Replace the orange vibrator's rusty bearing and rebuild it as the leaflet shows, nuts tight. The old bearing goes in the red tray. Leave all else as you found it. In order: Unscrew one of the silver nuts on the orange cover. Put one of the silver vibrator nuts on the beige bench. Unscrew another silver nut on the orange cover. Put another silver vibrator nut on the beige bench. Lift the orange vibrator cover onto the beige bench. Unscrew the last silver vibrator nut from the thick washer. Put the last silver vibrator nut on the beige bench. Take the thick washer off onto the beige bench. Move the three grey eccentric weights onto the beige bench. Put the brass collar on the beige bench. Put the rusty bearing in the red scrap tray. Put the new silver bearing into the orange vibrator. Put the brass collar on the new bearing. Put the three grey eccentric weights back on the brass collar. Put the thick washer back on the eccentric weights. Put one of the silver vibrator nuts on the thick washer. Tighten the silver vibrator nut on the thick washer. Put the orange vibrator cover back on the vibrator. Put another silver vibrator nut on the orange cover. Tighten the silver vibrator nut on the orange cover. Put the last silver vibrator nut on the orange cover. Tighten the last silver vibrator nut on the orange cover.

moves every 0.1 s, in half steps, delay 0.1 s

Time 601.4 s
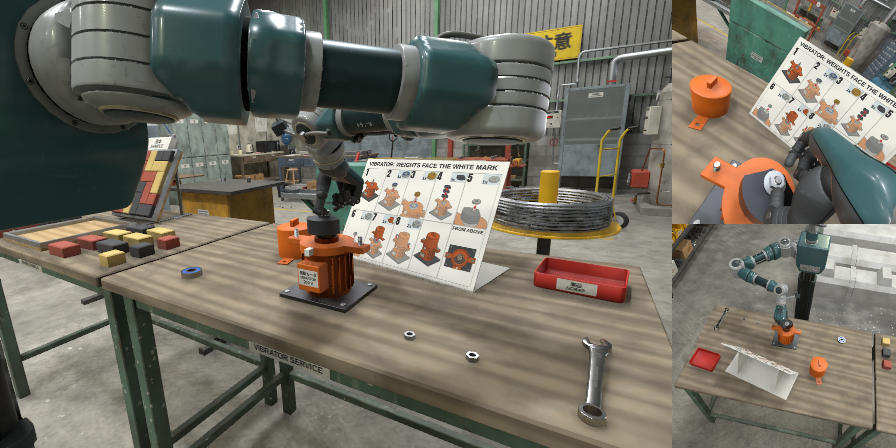C514 R492539439483598511554500584016t518525607i517568608m507543575r490540566l479539559e538489346

R443500520e491502553
R467500547e491504550
R504498550i501495498e494500527
R541496517
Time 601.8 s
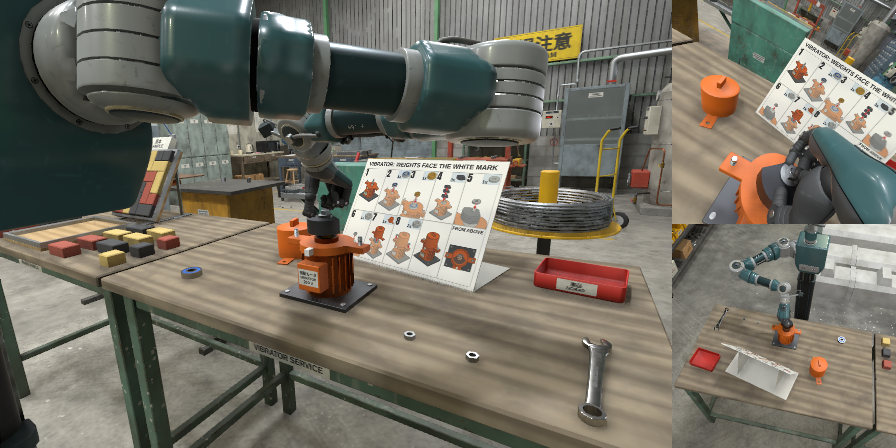C514 R485539441483598511554500584015t517526607i517569608m507543575r490540566l479539559e537489353

R550498478
R523498451
R492502448t495504498i500501500
R454502481
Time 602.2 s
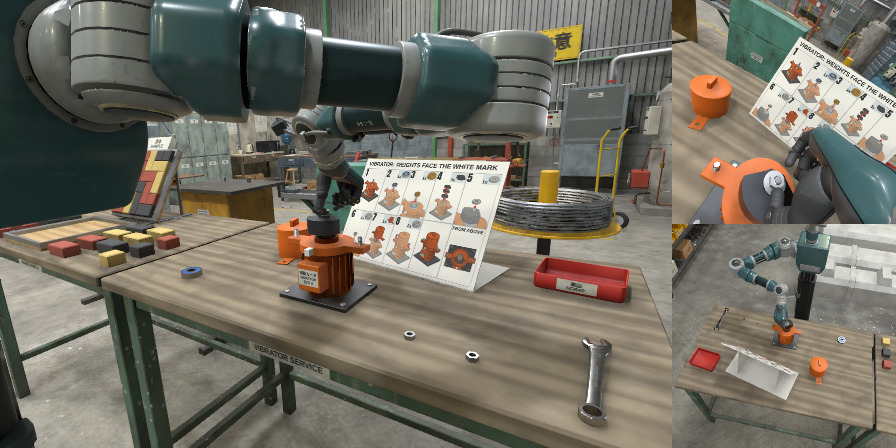C514 R492539439483598511554500584016t518524607i517567607m507543575r490540566l479539559e538488346

R442500519
R459498536t500499500i500498500
R488500529i501494499
R517496507
